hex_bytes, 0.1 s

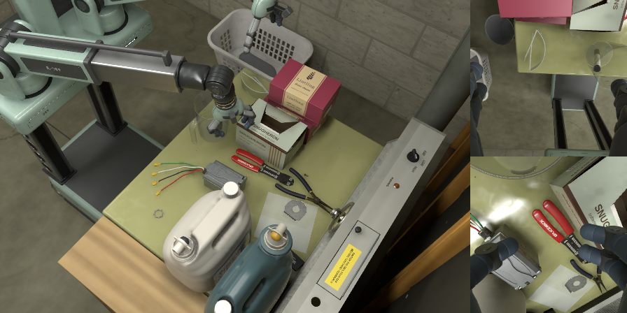R 15 1100 756, 15 99 8, 91 -17 38, 59, tips 0 -39 138, 12 38 139, -12 38 139. L 95 933 976, 1 100 0, -60 0 -80, 126, tips 0 75 145, 12 -74 147, -12 -74 147. Camera 1256, 2 86 51, 100 -2 0

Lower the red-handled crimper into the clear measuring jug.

7B47F58328267FC72486B800800800800800800800800800800800800800800800000800800800800800800800800800
